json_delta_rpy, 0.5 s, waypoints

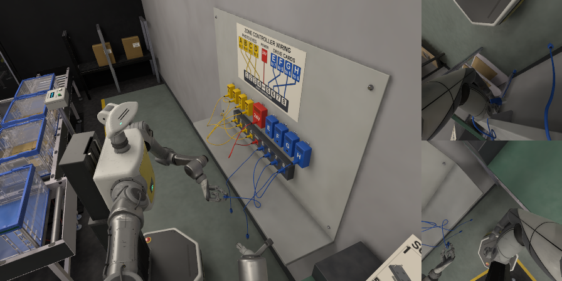R 460 -406 981, -25 89 -38, 38 -27 -89, 10, tips 16 32 134, 16 70 135, 7 46 80, -11 44 71. L 465 39 751, 92 -30 -25, 39 60 70, 2, tips 16 -38 134, 17 -62 135, 7 -48 68, -12 -47 60. Base. Camera 365 -898 1856, 5 80 -60, 99 -14 -10

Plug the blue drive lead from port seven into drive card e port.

{"right": {"position": {"x": 0.1, "y": 0.0, "z": 0.0}, "thumb": {"thumb_x": -0.2, "thumb_y": 0.1, "thumb_z": 0.0}, "index": {"index_x": -0.2, "index_y": -0.3, "index_z": 0.0}, "middle": {"middle_x": -0.1, "middle_y": 0.1, "middle_z": 0.2}, "ring": {"ring_x": 0.0, "ring_y": 0.0, "ring_z": 0.1}}, "left": {"position": {"x": -9.1, "y": 31.1, "z": 102.7}, "rotation": {"roll": 28.4, "pitch": -9.1, "yaw": -20.6}, "grip": 0.00, "thumb": {"thumb_x": 3.0, "thumb_y": -31.2, "thumb_z": -14.1}, "index": {"index_x": 6.0, "index_y": 29.2, "index_z": -14.2}, "middle": {"middle_x": 0.0, "middle_y": 0.0, "middle_z": -0.1}, "ring": {"ring_x": 0.0, "ring_y": -0.1, "ring_z": 0.0}}, "base": {"forward": 0.1, "left": 0.0, "turn_left": 0.0}}
